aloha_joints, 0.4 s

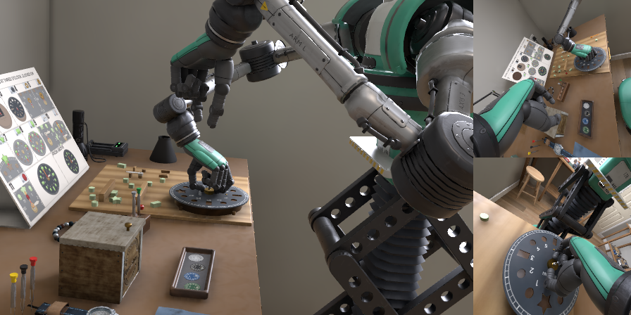R joints 74 32 -95 81 107 -91 -123, 383 -117 811, 0 0 -100, -99 17 0, 10, tips 17 29 106, 18 64 107, 7 44 70, -10 40 62, -21 39 56. L joints 26 57 -1 125 86 -90 -15, 401 231 1062, 0 0 -100, -57 82 0, 13, tips 15 -27 125, 15 -67 126, 7 -44 74, -10 -40 66, -22 -39 60. Torso joints 291. Base. Camera 386 1011 1206, -5 -97 -26, -99 3 10
[0.453, 0.994, -0.018, 2.179, 1.499, -1.567, -0.263, 0.14, 0.015, -0.027, 0.125, 0.015, -0.067, 0.126, 0.007, -0.044, 0.074, -0.010, -0.040, 0.066, -0.022, -0.039, 0.060, 1.290, 0.552, -1.662, 1.415, 1.866, -1.583, -2.141, 0.10, 0.017, 0.029, 0.106, 0.018, 0.064, 0.107, 0.007, 0.044, 0.070, -0.010, 0.040, 0.062, -0.021, 0.039, 0.056, 0.291, 0.000, 0.000, 0.000]

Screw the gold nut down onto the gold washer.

[0.455, 0.994, -0.020, 2.177, 1.498, -1.567, -0.264, 0.13, 0.016, -0.026, 0.124, 0.015, -0.067, 0.126, 0.007, -0.044, 0.074, -0.010, -0.039, 0.066, -0.021, -0.039, 0.059, 1.187, 0.856, -1.571, 1.668, 1.901, -1.078, -1.443, 0.00, 0.018, 0.036, 0.103, 0.020, 0.055, 0.104, 0.007, 0.044, 0.066, -0.010, 0.040, 0.058, -0.021, 0.040, 0.053, 0.291, 0.000, 0.000, 0.000]
